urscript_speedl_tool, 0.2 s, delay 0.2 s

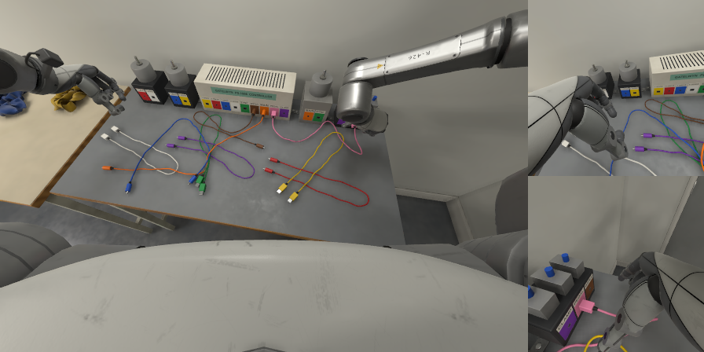R 356 479 460, 9 87 48, 98 0 -19, 72, tips 9 -9 133, 16 111 134, 7 47 80, -11 44 71. L -396 344 410, 33 94 9, 26 0 -96, 13, tips 16 -30 122, 18 -72 123, 7 -47 80, -11 -43 71. Base. Head 0 62. Camera 1391, 0 88 47, 100 0 0

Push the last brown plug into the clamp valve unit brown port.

speedl(in_tool([-0.033, -0.065, -0.054, 0.00, 0.00, 0.00]), a=5) # right
rq_move(101) # right
set_thumb([0.008, 0.031, 0.003]) # right
set_index([0.000, -0.051, 0.008]) # right
set_middle([0.000, 0.000, 0.000]) # right
set_ring([0.000, 0.000, 0.000]) # right
speedl(in_tool([0.000, 0.000, 0.000, 0.00, 0.00, 0.00]), a=5) # left
rq_move(221) # left
set_thumb([0.000, 0.000, 0.000]) # left
set_index([0.000, 0.000, 0.000]) # left
set_middle([0.000, 0.000, 0.000]) # left
set_ring([0.000, 0.000, 0.000]) # left
set_base([0.000, 0.000, 0.00])
set_head([0.00, 0.00])
